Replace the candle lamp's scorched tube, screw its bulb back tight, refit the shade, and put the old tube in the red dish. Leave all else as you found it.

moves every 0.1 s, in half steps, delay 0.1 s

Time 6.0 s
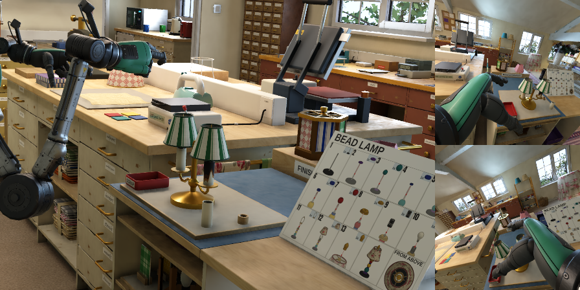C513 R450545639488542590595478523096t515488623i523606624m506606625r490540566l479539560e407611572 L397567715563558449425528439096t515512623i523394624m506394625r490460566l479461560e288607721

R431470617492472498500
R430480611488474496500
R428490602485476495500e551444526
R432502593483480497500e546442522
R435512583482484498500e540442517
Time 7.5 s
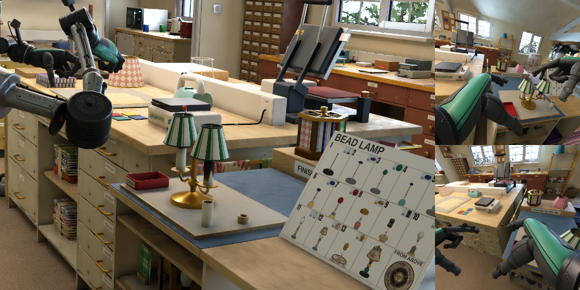C513 R419559691468577556583495555096t515488623i523606624m506606625r490540566l479539560e435571582 L397567715563558449425528440096t515512623i523394624m506394625r490460566l479461560e289608721

R516536502486510497500e506470491
R516532499489508498500e503476493
R515526497492508498500e502480492
R512522497493506500500e501484494
R511514498494506499500e502488496
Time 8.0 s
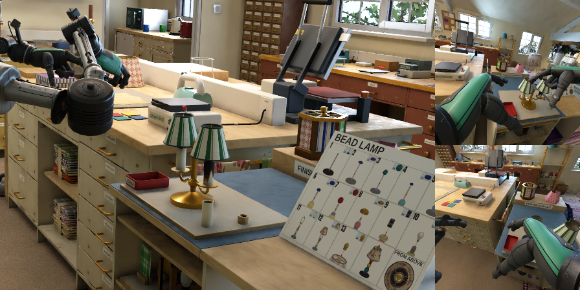C513 R423569692473582550587499549096t515488623i523606624m506606625r490540566l479539560e436564580 L397567715563558449425528440096t515512623i523394624m506394625r490460566l479461560e289608721

R506510498e501492497
hold
hold
hold
hold
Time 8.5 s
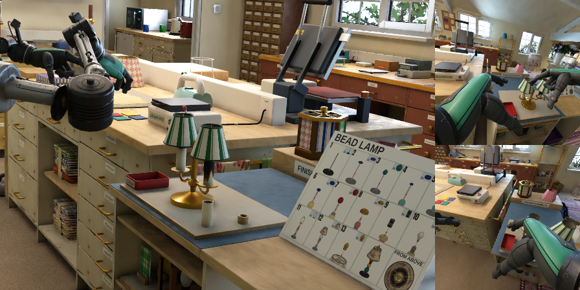C513 R424571691475584548588500547096t515488623i523606624m506606625r490540566l479539560e436562579 L397567715563558449425528440096t515512623i523394624m506394625r490460566l479461560e289608721

R500500500
Rt500505501i500492501m500494500 L491506504501500504500t500495501i500509501m500506500
R502498499498500501500t500511501m500489500 L473516513501502509500t500489501i500514501m500511500
Rt500508501i501493500m500495500 L452532525503502515500t500489501i501513500m500512500
Rt500505500i501497500m500495500 L431546533504504521500t500487500i501511500m500512500
Rt500510501i500494501m500495500r500500499l500500499 L420554538506504527500t500488500i500512500m500512500
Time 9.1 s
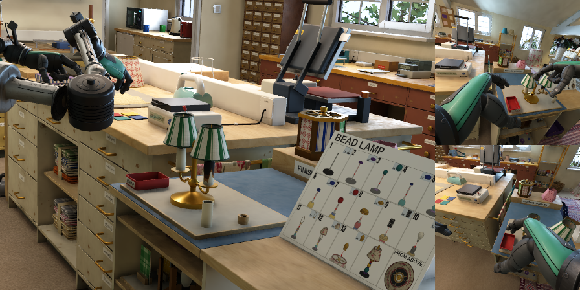C513 R425571691474584548588501547085t515497624i524596625m506598625r490540566l479539560e436562579 L390572718558563449423523440078t515501624i524409625m506406625r490460566l479461560e284607721

Rt500501500i500499500m500498500r499500500l501500500 L417556541507504529500t500488500i500512500m500512500
Rr500500501 L419558541505504530500t500489500i500505500m500511500
Rm500501500 L419558541505506530500t500496500i500503500m500505500
L426554537506506527500t500497500i500502500m500504500
L438542529504504521500t500498500
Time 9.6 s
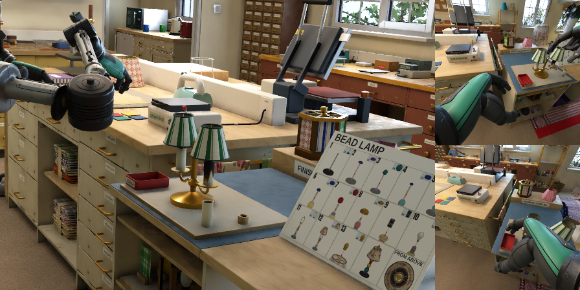C513 R424571691474584548588500547081t515499624i524595625m506596625r490540567l479539560e436562579 L369587728539578451417506444050t515486624i524421625m506421625r490460566l479461560e266602721

Rr500500499 L460528519503502515500t501484498i499509499m500509498r500500498l500500498
L482512509t500498500i500501500m500501500r499500500l501500500
L497504502i500498500m501498500r500500501
Lr500500501l500500501
Lm500498500
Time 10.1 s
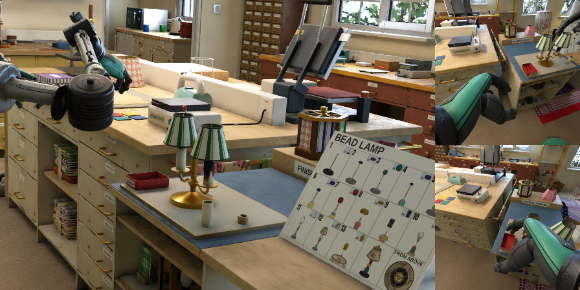C513 R425571691474584548588500547082t515499624i524595625m506596625r490540566l479539560e436562579 L362592732531582452416500445043t515482624i524424625m506424625r490460566l479461560e259600720

hold
B504497498
B510490494
B517482489
B524475485
B530470481
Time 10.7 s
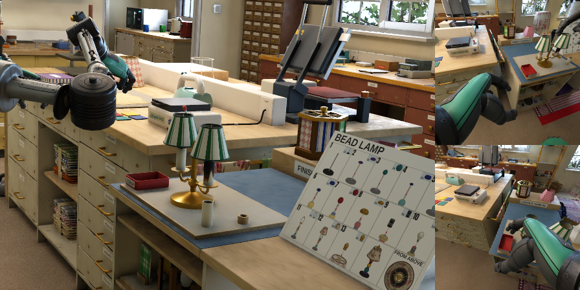C513 R429571690475584548589500546082t515499624i524595625m506596625r490540566l479539560e440562577 L367592731531582451415500447045t515483624i524423625m506423625r490460566l478461560e266600720

B536464478
B539461476
B541458475
B541458474
B541457474
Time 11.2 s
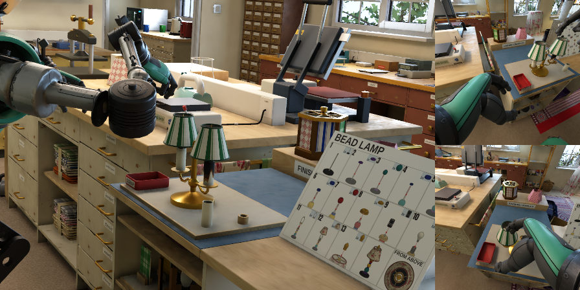C513 R460571679479584550592500539082t515499624i524595625m506596625r490540566l479539560e462562567 L402592726527582449412500453045t515483624i524423625m506423625r490460566l478461560e298600723

B539459475
B536463477
B532468479
B527473483
B520479487
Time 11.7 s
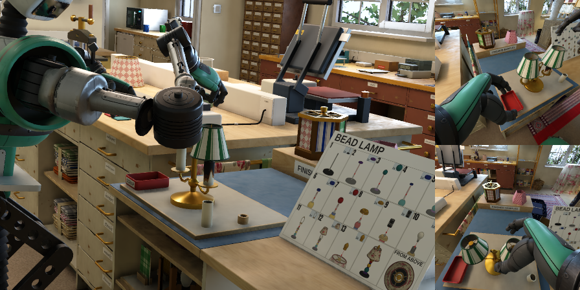C513 R492571665483584552595501531082t515499624i524595625m506596625r490540566l479539560e484562553 L438592716522582447408500461045t515483624i524423625m506423625r490460566l478461560e334600722

B513487492
L493498500
hold
hold
hold
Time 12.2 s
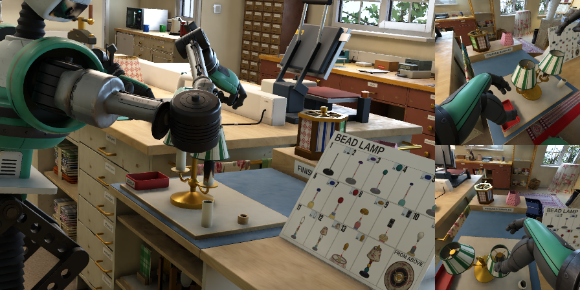C513 R501571660484584552596501529082t515499624i524595625m506596625r490540566l479539560e490562548 L448592712521582447407500463045t515483624i524423625m506423625r490460566l478461560e345600721

hold
hold
hold
hold
hold
